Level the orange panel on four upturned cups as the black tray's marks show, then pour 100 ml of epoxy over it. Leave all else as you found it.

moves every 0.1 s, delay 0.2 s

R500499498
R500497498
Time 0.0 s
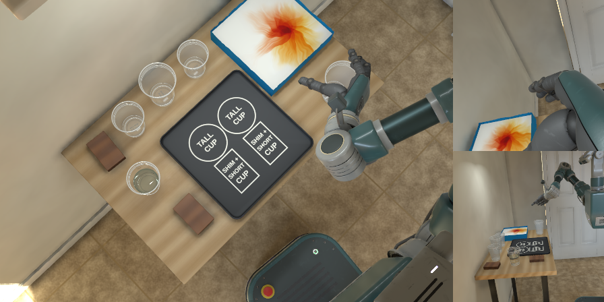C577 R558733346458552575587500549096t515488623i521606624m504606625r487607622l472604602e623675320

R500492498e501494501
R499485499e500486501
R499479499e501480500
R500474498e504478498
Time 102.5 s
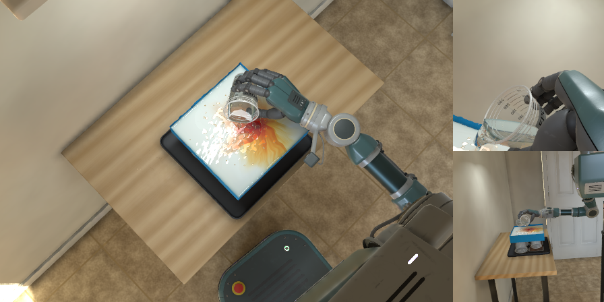C577 R515758337420555522459421546061t515508625i521583626m504583625r487582621l473580609e623754260

R500501498504500500500
R499501497503500500500
R499500497503500499500
R500500498503500499500
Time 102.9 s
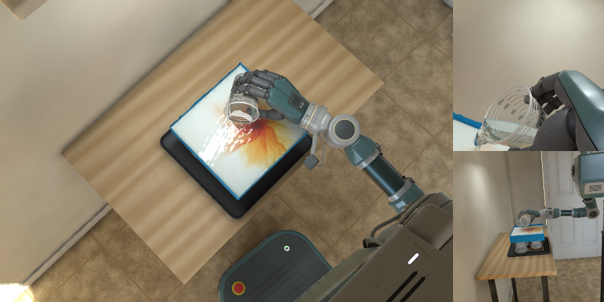C577 R516758337420555524458420543061t515508625i521583626m504583625r487582621l473580609e621756257

R500501498503500500500
R499501498503500500500
R499500498503500500500
R500500498503500500500
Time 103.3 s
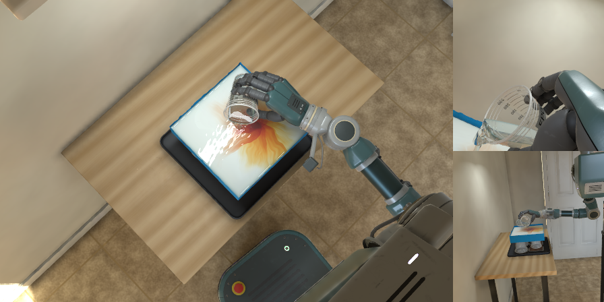C577 R515759336420554527458418539061t515508625i521583626m504583625r487582621l473580609e619757255

R500500498503500499500
R499501498503500499500
R499500497504499500500
R499500497504500500500
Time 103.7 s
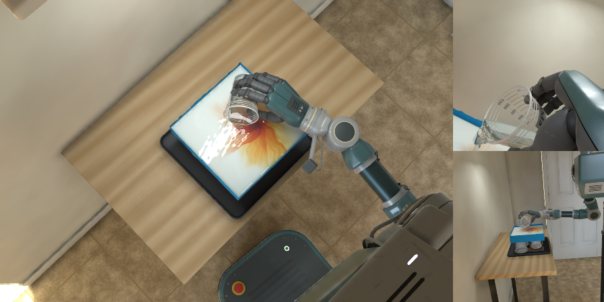C577 R516759336421554529457417535061t515508625i521583626m504583625r487582621l473580609e617757253

R500500497504500499500
R500501498503500499500
R500500498502500500500
R499500499502500500500
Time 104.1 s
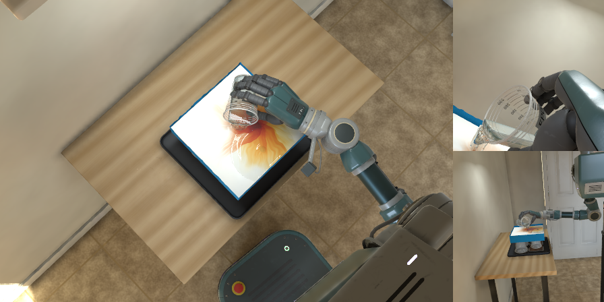C577 R516759336421553531456416531061t515508625i521583626m504583625r487582621l473580609e615758251

hold
hold
R500500498
R500500498501500500500
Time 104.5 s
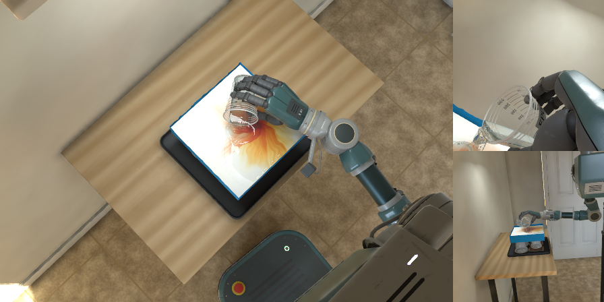C577 R515760336421552532456415530061t515508625i521583626m504583625r487582621l473580609e614758250

hold
hold
hold
hold
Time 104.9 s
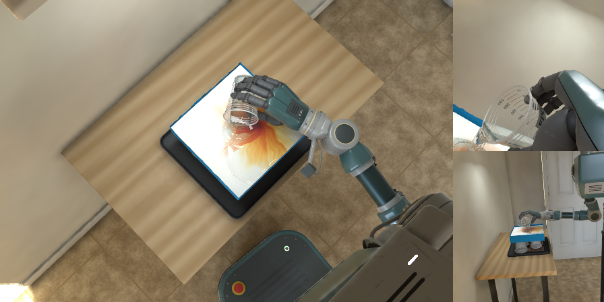C577 R516760335421552533456415529061t515508625i521583626m504583625r487582621l473580609e613758250

hold
R500500499
hold
hold
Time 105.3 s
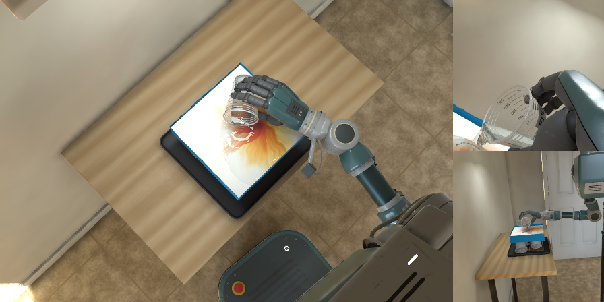C577 R516760336421552533456415529061t515508625i521583626m504583625r487582621l473580609e613758250

R500500499
hold
Re506498505
Re512496509
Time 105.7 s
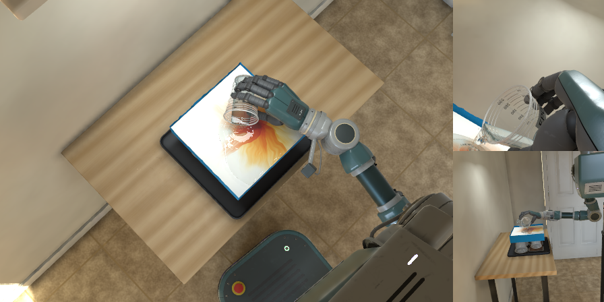C577 R516760336421552533456415529061t515508625i521583626m504583625r487582621l473580609e613758250

Re514495511
hold
R499500500500499500500
hold
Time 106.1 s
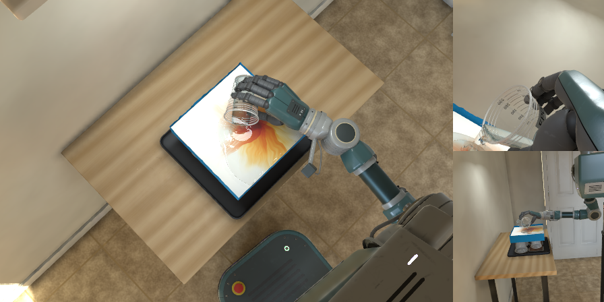C577 R516760336421552533456415529061t515508625i521583626m504583625r487582621l473580609e618757253

hold
R500498501494500500500
R500495504485500501500e526487528
R501492507477500503500e541474550
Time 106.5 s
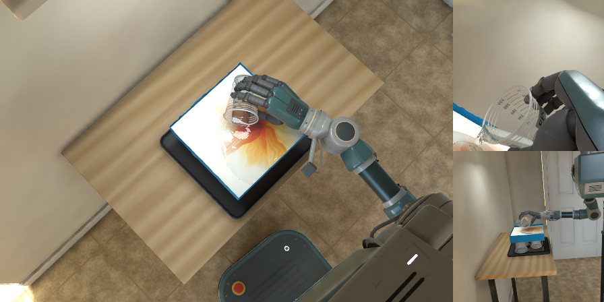C577 R516760336421554529456417534061t515508625i521583626m504583625r487582621l473580609e619756255

R501490508470500504500e549458570
R500490507469500504500
R500492505472500503500
R500494503476500502500
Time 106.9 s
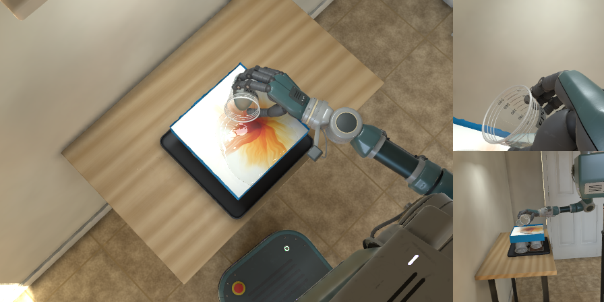C577 R516756339418556508460432562060t515508625i521583626m504583626r487582621l473580609e637741281

R500495501478501502500
R499496499480501502500
R497497497481501503500
R486496490482503503500
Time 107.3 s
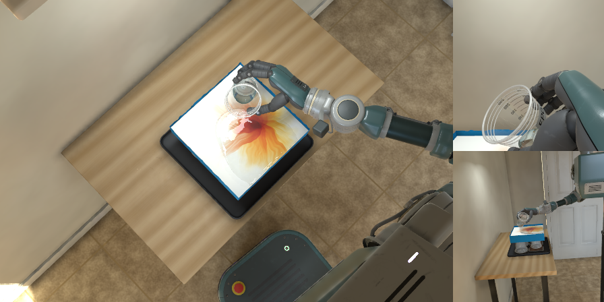C577 R516754339415552488463458583060t515508625i521583626m504583626r487582621l473580609e642726298

R474496480483505504500e486498520
R465496473485508504500e478513513
R460496468486509504500e471528505
R459496467487509504500e466536497
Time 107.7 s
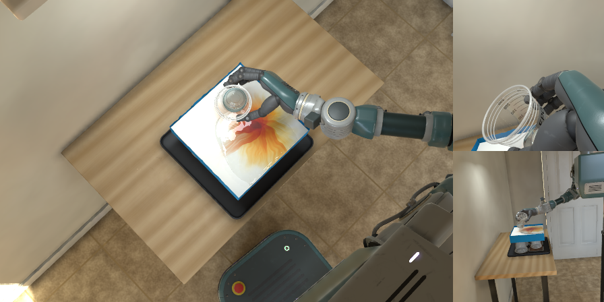C577 R504753330411543484473478594060t515508625i521584626m504583626r487582621l473580609e636726305

R459497467487509505500
R459498467488511505500
R459500467489513505500
R458505467490515505500
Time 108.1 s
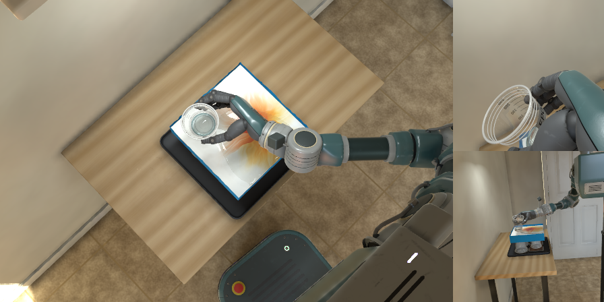C577 R489752319407535489486493599060t515508625i521584626m504583626r487582621l473580609e619743301

R458510468491518505500
R459517468493521505500
R461523470495523504500
R466529473497522503500
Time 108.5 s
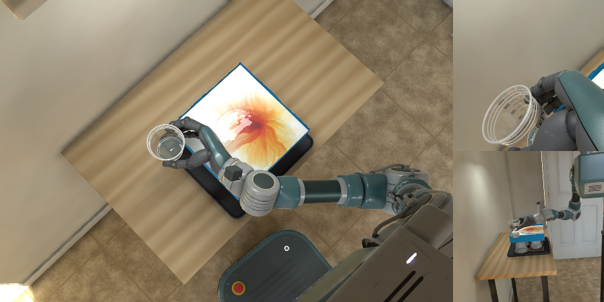C577 R471756307404528509512506599060t515508625i521584626m504583626r487582621l473580609e594761278

R472533478498520502500e452504457
R481537483499515501500e466499484
R489538489499509501500e478498502
R496540494499505501500e488498512
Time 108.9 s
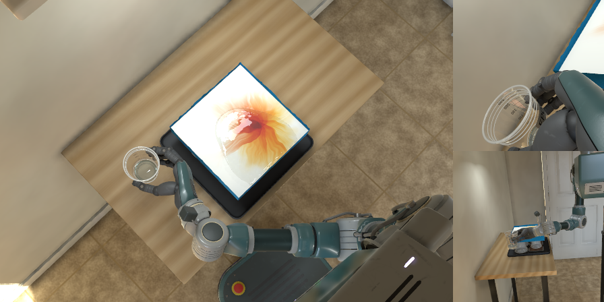C577 R459769298410526535539510592060t515508625i521584626m504583626r487582621l473580609e574764260

R500540497e492499509
R501534498500501499500e495499504
R501525497e495499504
R500516498e495499508
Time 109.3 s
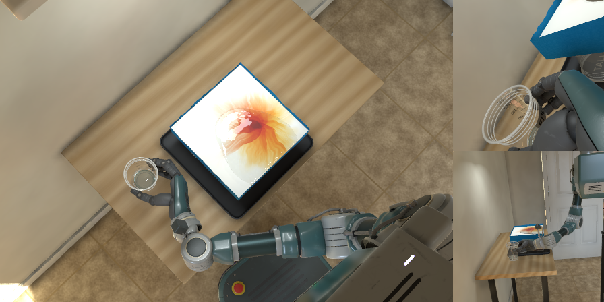C577 R458785296412525540543511589060t515508625i521584626m504583626r487582621l473580609e570764263

R501511499500500500500e496499509
R501506500e498499506
hold
hold
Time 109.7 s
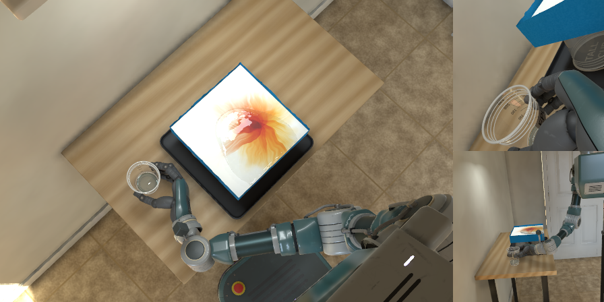C577 R458790296412525540543511589060t516508625i521583626m504583626r487582621l473580609e568763266

Rt499509500
Rt500504500i500498500m500499500
R501499499t500499500i500501500m500501500r500501500
Rt500499500l500501500
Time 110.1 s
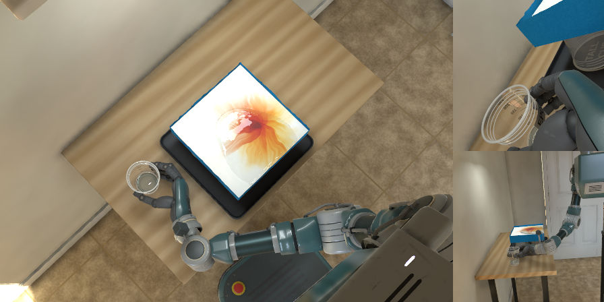C577 R458790296412525540543511589061t516507625i521584626m504583626r487582621l473580609e568763266

R500498499t500499500i500502500m500502500r500502500l500502500
R501498498t500498500i500502500m500503500r500503500l500503500
R507495495t500496500i500504500m500504500r500504500l500504500
R515493492t500491500i500510500m500510500r500512500l500514498
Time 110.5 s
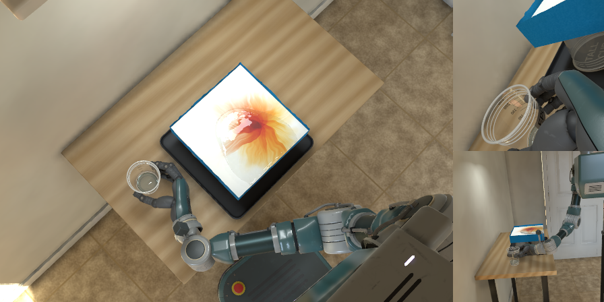C577 R458790296412525540543511589065t516505625i521586626m504586626r487584621l473582609e569763266

R524489488t499488500i500512500m500514500r500513500l499517495
R530486485500501500500t499492500i500510500r500511500
R531481484r500507500e530502497
R529477485500500500500e528500499
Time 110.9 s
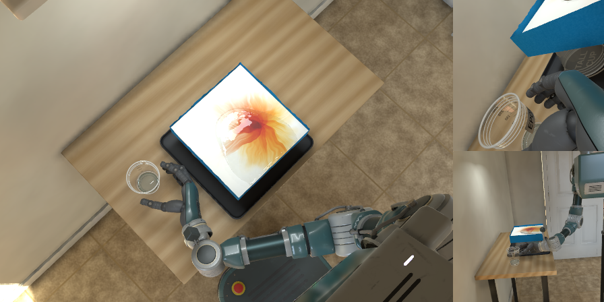C577 R470785291412526540544511589092t515493625i521600626m504600626r487599621l473597606e578764264

R526471487e525499499
R522468489
R515474491
R510482494
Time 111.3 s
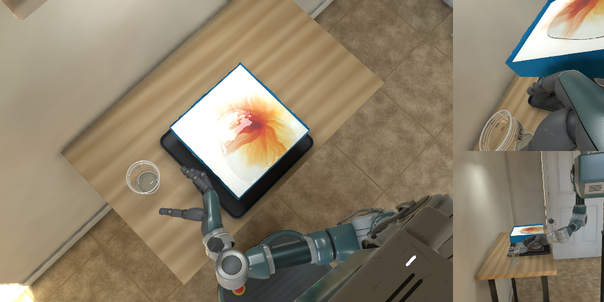C577 R479774287412526540544511589092t515493625i521600626m504601626r487601621l473597606e589764263

R504491496
hold
hold
hold
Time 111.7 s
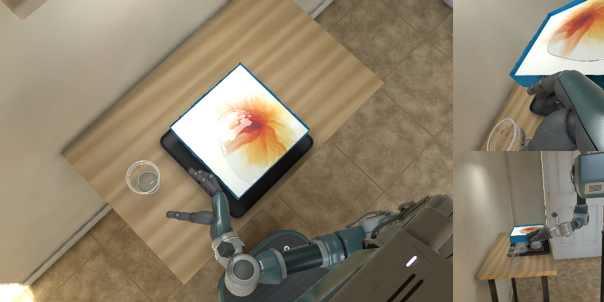C577 R482770285412526540544511589092t515493625i521600626m504601626r487601621l473597606e592764262

hold
R500499499
hold
hold
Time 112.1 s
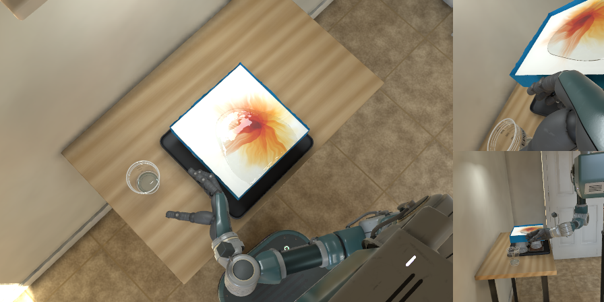C577 R482769285412526540544511589092t515493625i521600626m504601626r487601621l473597606e591764262

hold
hold
hold
hold
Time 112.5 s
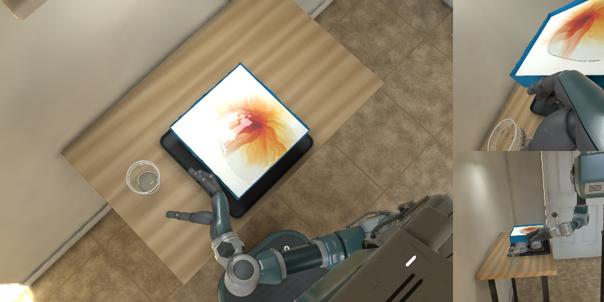C577 R482769285412526540544511589092t515493625i521600626m504601626r487601621l473597606e592764262

hold
hold
hold
hold
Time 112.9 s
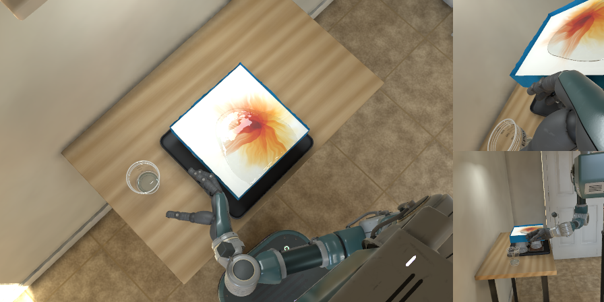C577 R482769285412526540544511589092t515493625i521600626m504601626r487601621l473597606e592764262

hold
hold
hold
hold
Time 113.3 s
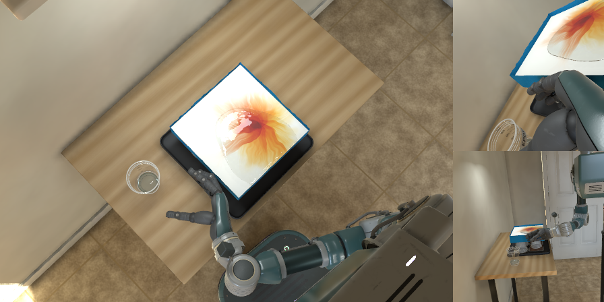C577 R482769285412526540544511589092t515493625i521600626m504601626r487601621l473597606e592764262

done
